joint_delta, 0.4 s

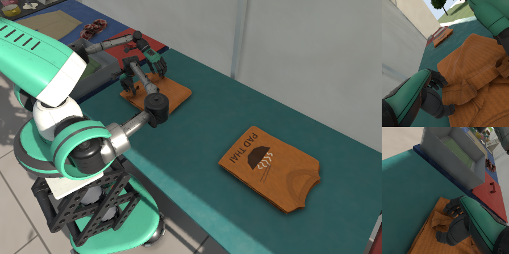R joints 95 -3 -86 78 90 -67 -18, 423 207 58, 3 -17 -98, -11 98 -18, 52, tips 15 13 124, 21 80 125, 4 80 125, -13 81 121, -28 83 109. L joints 90 46 -79 58 128 -74 -79, 619 235 57, 3 -18 -98, -12 98 -18, 52, tips 15 -13 124, 21 -80 125, 4 -81 126, -12 -81 121, -28 -83 109. Torso joints 179. Base. Camera 70 -755 902, 39 50 -77, 75 -66 -5

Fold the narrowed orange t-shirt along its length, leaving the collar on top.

R475545520543500541490499t500499500i500501499m500500500r500500500l500500500 L547493447525461505551501t500500500i500499501m500499499r500501500l500499500 B500500500
